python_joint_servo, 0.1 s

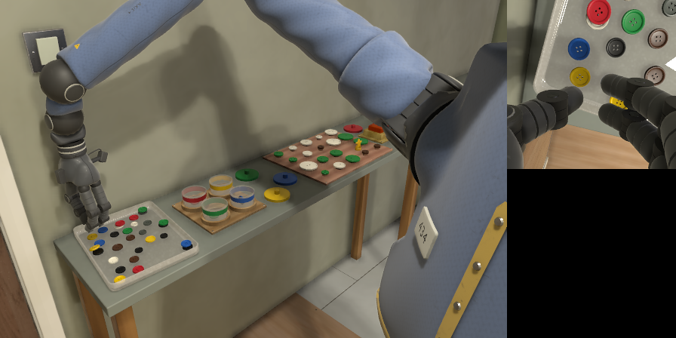R joints -47 137 23 98 -52 25 -6, 773 -498 68, 0 0 -100, -79 61 0, 15, tips 0 -19 177, 15 18 178, -15 18 178. Torso joints 554. Base. Camera 387 376 612, -2 -90 -44, -100 4 -3
arm.servo_j([-0.820, 2.395, 0.407, 1.715, -0.911, 0.431, -0.111])
arm.gripper.move(0.015)
arm.move_thumb(0.000, -0.019, 0.177)
arm.move_index(0.015, 0.018, 0.178)
arm.move_middle(-0.015, 0.018, 0.178)
torso.move(0.554)
base.move(0.000, 0.000, 0.000)

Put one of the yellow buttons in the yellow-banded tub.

arm.servo_j([-0.846, 2.390, 0.406, 1.701, -0.897, 0.411, -0.084])
arm.gripper.move(0.016)
arm.move_thumb(0.000, -0.020, 0.177)
arm.move_index(0.015, 0.019, 0.179)
arm.move_middle(-0.015, 0.019, 0.178)
